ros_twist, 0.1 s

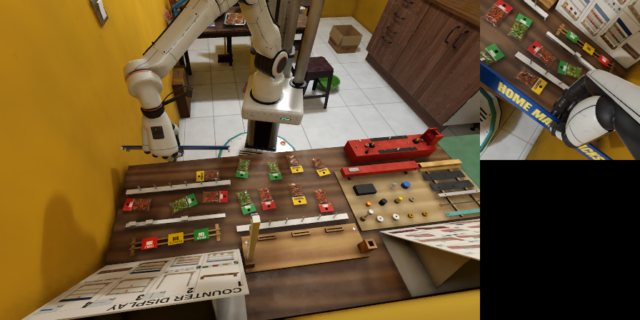R 514 -305 128, -48 -13 -87, 84 23 -50, 1, tips 22 52 176, 33 74 177, 9 72 178, -14 60 79, -31 60 72. Base. Camera 999 11 743, -60 -9 -79, -16 99 1

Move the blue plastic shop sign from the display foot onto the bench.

twist: {linear: {x: 0.006, y: -0.029, z: -0.100}, angular: {x: 0.00, y: 0.00, z: 0.00}}
gripper: {position: 0.000}
thumb: {thumb_x: 0.000, thumb_y: 0.000, thumb_z: 0.000}
index: {index_x: 0.000, index_y: 0.000, index_z: 0.000}
middle: {middle_x: 0.000, middle_y: 0.000, middle_z: 0.000}
ring: {ring_x: 0.000, ring_y: 0.000, ring_z: 0.000}
little: {little_x: 0.000, little_y: 0.000, little_z: 0.000}
cmd_vel: {linear: {x: 0.000, y: 0.000}, angular: {z: 0.00}}
